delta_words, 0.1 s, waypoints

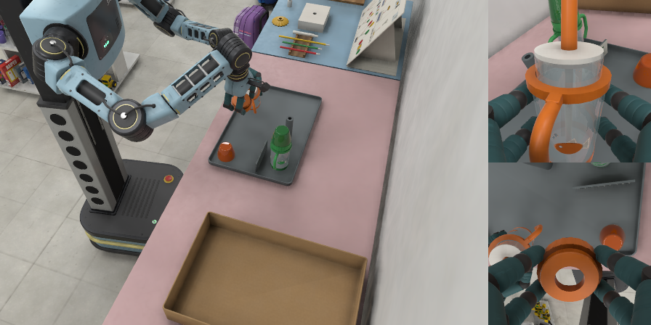R -17 845 931, 6 97 25, -42 25 -87, 42, tips 19 -29 130, 19 29 131, -19 30 131, -19 -29 131. L 10 939 1064, 43 45 -78, -90 25 -35, 51, tips 19 33 131, 19 -35 131, -19 -33 131, -19 32 131. Base. Camera 1060, -1 77 64, 100 1 0

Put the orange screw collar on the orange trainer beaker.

R right 15 up 30 away 15 ccw 39 tipright 12 close 15t500512497i500481495m500480494r500519494 L right 0 tipaway 0 close 14t500471492i500547479m500546478r500456480 B500500500
